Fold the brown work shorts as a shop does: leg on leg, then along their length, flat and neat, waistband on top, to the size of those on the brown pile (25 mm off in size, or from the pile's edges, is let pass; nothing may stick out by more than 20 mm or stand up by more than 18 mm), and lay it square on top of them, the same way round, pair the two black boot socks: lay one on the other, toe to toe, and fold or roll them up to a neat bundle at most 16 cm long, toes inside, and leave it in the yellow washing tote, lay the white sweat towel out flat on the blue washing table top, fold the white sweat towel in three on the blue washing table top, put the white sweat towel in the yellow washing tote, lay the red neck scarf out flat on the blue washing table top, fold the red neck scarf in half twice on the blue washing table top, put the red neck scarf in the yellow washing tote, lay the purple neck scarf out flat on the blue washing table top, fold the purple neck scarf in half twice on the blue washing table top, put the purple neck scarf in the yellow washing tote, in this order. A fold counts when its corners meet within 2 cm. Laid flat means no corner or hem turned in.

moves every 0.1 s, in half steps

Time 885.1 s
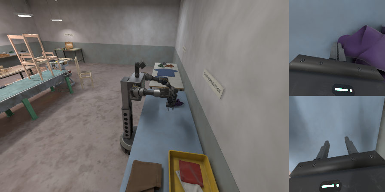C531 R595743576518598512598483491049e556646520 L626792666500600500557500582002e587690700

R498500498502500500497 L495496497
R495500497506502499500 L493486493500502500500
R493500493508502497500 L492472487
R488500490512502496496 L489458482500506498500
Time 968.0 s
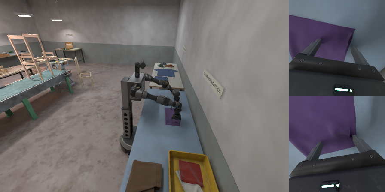C531 R616789565501600499598499482097e566689547 L630789641502600500598499482098e585690672

R498470500500488502500 L498470500498492502500
R495474507500478502500 L493472497500482502500
R492480513500470500503 L485480494500474502500
R487484522500464500500 L476484490500468500500
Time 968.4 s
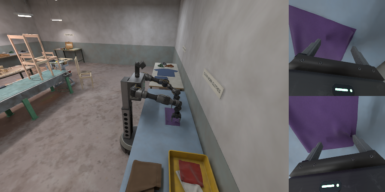C531 R615784567501600500600499499097e566684545 L628784640500600500600500497098e586687675

R483484531500462500500 L468484487500468500500
R478486542500462500500 L461486484500468500500
R475490547500464500500 L456490481498470500503
R476494542500470500500 L459494482498474500500
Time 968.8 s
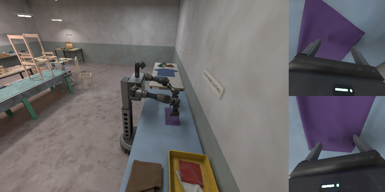C531 R611781576501600500597499525100e567680546 L620781636501600499598499519098e587686680

R478498538500476500500 L463498482500480502500
R483498531500482500500 L470500487500484502500
R486498525500486502500 L476500488500488500500
R490500516500490502500 L483500493500492500500
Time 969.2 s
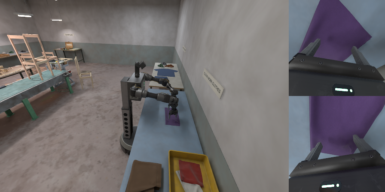C531 R607781582500600500593500538100e567679548 L614781633501600500596499530101e587688682

R494500511500494500500 L489500496
hold
L498500500
hold
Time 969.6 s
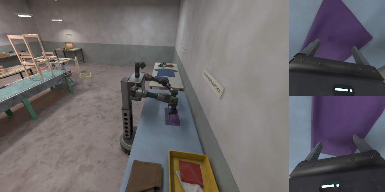C531 R607781582501600500592500539100e568679548 L613781633501600500595499530101e587688682

hold
hold
R500506502 L500504500
R500512500 L500512498
R500524500 L500524498500498500500
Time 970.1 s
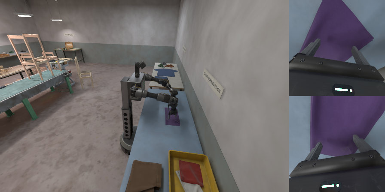C531 R607783582501600500592500539100e567680549 L613783633501600500595500530101e587689682

R500532500 L500534500
R500538500 L500538502
R500536500e498520514 L500536500
R498530500 L500528500
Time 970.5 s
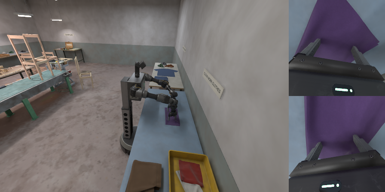C531 R607790583500600500592500539100e567685551 L613790633500600500595500531101e585693680

R500516502 L498518498
R500508500
L500502500
L500500502500500500497
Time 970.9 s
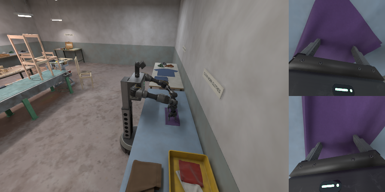C531 R607792583501600500592500539100e567686552 L613792633501600500595500531101e585695679

hold
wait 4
R500502500 L500502500
R500504500 L500504500500500500503
hold
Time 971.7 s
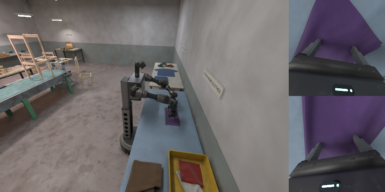C531 R607792583500600500592500539100e567686552 L613792633500600500595500531098e585695679

R500504500 L500504500
hold
hold
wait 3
R496504499502502500500 L500504500500502500500
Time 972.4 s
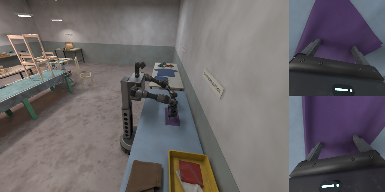C531 R607792583500600499592500539100e567686553 L613792633500600500595500531100e585695679

R490504500502504500500 L498504498502506500500
R484504501502508500500 L498504498502508500500
R480504501500510500500 L498504498500510500500
R480504501500512500500 L500504498500512500500
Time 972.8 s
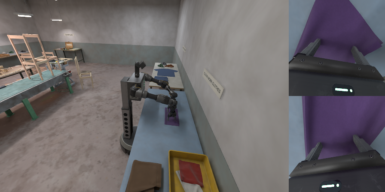C531 R604792583500600500594500534099e567686550 L613792633500600500596500526100e585695678

R478504501500512500500 L500504498500514500497
R478504501500512500500 L501504496500514500500
R476504500500514500500 L501504496500514500500
R474504502502516500500 L501502494500514500500
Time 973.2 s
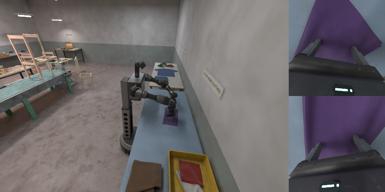C531 R600792583500600500597500526100e566687547 L613792632500600500599500517098e585694677

R474504502502516500500 L501504494500516500500
R472504502500516500500 L501504492500518500500
R470504505500516500500 L499502492500518500500
R470504505500518500500 L499502492500518500503
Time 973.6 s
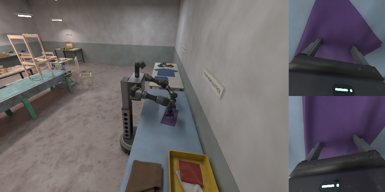C531 R594792584500600500599500515100e565688543 L613792631500600500600500506097e584694676

R470504503500518500500 L501504492500518500500
R468504505500518500500 L500504490500520500500
R468504505500518500500 L498502490500520500497
R468504505500520500500 L498504488500520500500
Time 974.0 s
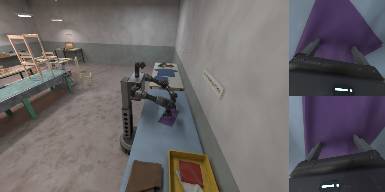C531 R588792585500600500600500502099e564689540 L613792629500600500600500493100e584693674

R467504507500520500500 L498504488500520500490
R465504508500522500500 L498504486500522500490
R467504507500522500500 L498504486500522500509
R467504507500522500500 L497502484500522500500
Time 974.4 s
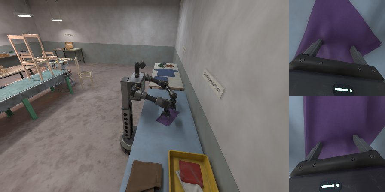C531 R582792586500600500599500487100e563692538 L613792627500600500598500478098e584692671

R467504509500520500500 L497504484500520500500
R467504511500520500500 L497504484500520500500
R467504511500522500500 L495504483500522500500
R467504511500522500500 L493502481500524500500
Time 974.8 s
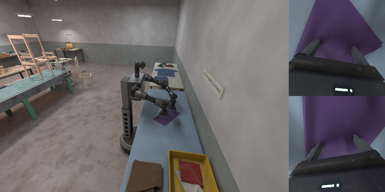C531 R575792588500600500596500472100e562694537 L612792624500600500593500464099e583692667

R467504511500522500500 L493502481500524500500
R467504511500522500500 L493504481500522500500
R467504511500522500500 L493504479500522500500
R468504513500522500500 L493502479500522500500
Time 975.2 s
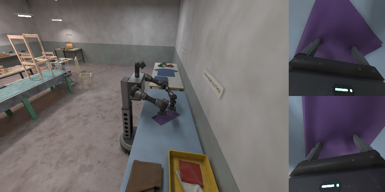C531 R569792591500600500591500457100e561696537 L611792620500600501586500449100e582691664

R470504513500522500500 L491502479500522500500
R472504513500522500500 L491504479500522500500
R472504515500522500500 L491504479498522500500
R472504515500520500500 L488504478498522500500
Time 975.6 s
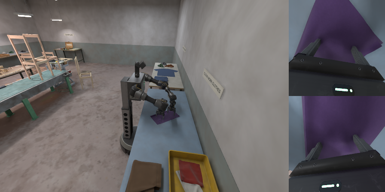C531 R563792594500600501583500444100e560699538 L609792616500600500577500437100e581691660

R472504515500520500500 L488504478500522500500
R474504514500522500500 L488504478500520500500
R474504514500522502500 L486504478500520500500
R476504514500520502500 L486504478500520500500
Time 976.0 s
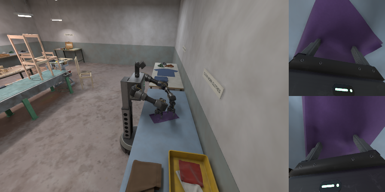C531 R558792596500600501573500432100e560702540 L607792612500600500567500426099e579690656

R476504516500520500500 L487504480500520500500
R478502516500520500500 L484504478500520500500
R480504513500518502500 L484504478500520500500
R480504513500518502500 L485504480500518500500
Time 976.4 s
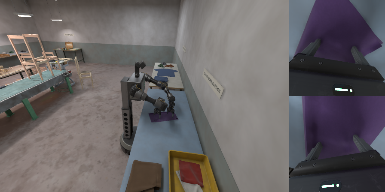C531 R554792599500600500563500423100e560704543 L604792608501600501556500417100e578690653

R480502513500518500500 L485504480500518500500
R482502513500518500500 L485502480498518502500
R484504513500516500500 L485504480498516502500
R483502511500516500500 L487504482500516500500
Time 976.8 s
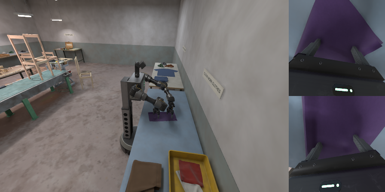C531 R550792602500600500553500415100e559706545 L601792604500600500546500411100e577689650

R483502511500516502500 L485502482500516500500
R487504510500514502500 L485502484500514500500
R489502510500512500500 L486504486500514500500
R487502510500512500500 L486504486500512500500
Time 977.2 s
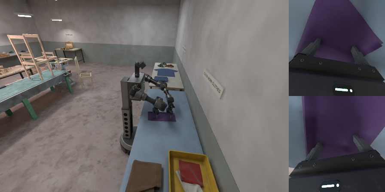C531 R548792604500600500545500411100e559707548 L599792601500600500536500407100e575689648

R489504510500512500500 L486502486500512500500
R491504507500512500500 L488504488500512500500
R491502507500510500500 L490504489500510500500
R493502505500506500500 L493502491500506500500
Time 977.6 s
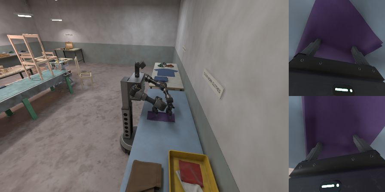C531 R546792606500600500537500407100e559708550 L596792599501600500529500404099e574689646

hold
hold
hold
R500498500 L498498500
R500492500500500500497e511480502 L500492500500502500497
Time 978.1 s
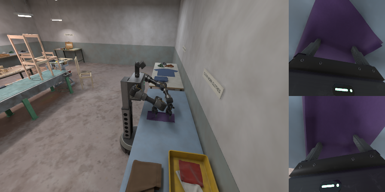C531 R545792606500600500536500407100e559708550 L595792598501600500528500404100e574688645

R502480502e519460507 L500480500
R506470499500500500494e523448506 L500470500500498500495
R512468496500492500500e523442504 L502468502500490500500
R518470489500482500494e522436499 L505472503500480502493
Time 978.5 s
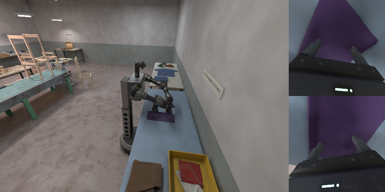C531 R546787606501600500538500407094e563699551 L596787598501600500530500404095e576685647

R531472477500474502500e520424487 L507478507500472502500
R543474465500468502494e513430468 L514482510500466500494
R552478457500468500500e503450455 L518484513500464500500
R555482451500468500495e496466448 L521486517500464500495
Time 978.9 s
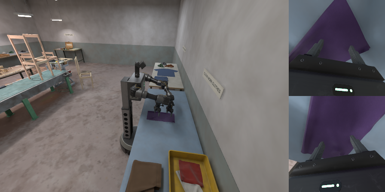C531 R554781599500600500556500417082e566685546 L598783600500600500550500414082e578683650

R557486450500470500500e494470448 L521490515500468500500
R559490452500472500494e493472455 L523492517500470500495
R560492454500472500500 L523494519500470500500
R562492458500470500494 L523496519500468500494
